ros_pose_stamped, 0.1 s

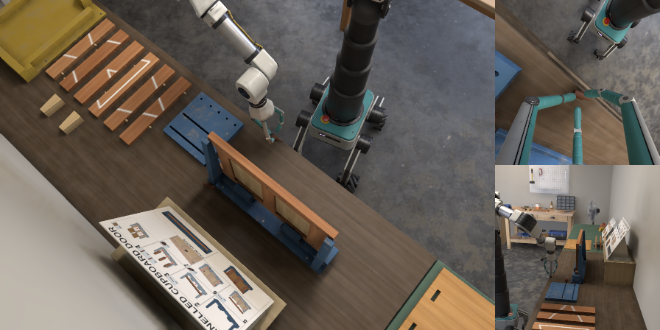R 449 -149 841, 0 21 -98, 1 98 21, 24, tips 0 -11 200, 19 11 200, -19 11 199. Base. Camera 1042 177 2255, -29 -23 -93, -45 89 -8
pose: {position: {x: 0.4491, y: -0.1488, z: 0.8405}, orientation: {x: 0.007, y: 0.994, z: 0.108, w: 0.001}}
gripper: {position: 0.0241}
thumb: {thumb_x: 0.0000, thumb_y: -0.0108, thumb_z: 0.1997}
index: {index_x: 0.0193, index_y: 0.0107, index_z: 0.2000}
middle: {middle_x: -0.0194, middle_y: 0.0112, middle_z: 0.1993}
base: {forward: 0.0000, left: 0.0000, turn_left: 0.000}

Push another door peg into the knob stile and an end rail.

pose: {position: {x: 0.4469, y: -0.1535, z: 0.8169}, orientation: {x: 0.007, y: 0.994, z: 0.108, w: 0.002}}
gripper: {position: 0.0245}
thumb: {thumb_x: 0.0000, thumb_y: -0.0102, thumb_z: 0.1999}
index: {index_x: 0.0191, index_y: 0.0105, index_z: 0.2008}
middle: {middle_x: -0.0197, middle_y: 0.0114, middle_z: 0.1997}
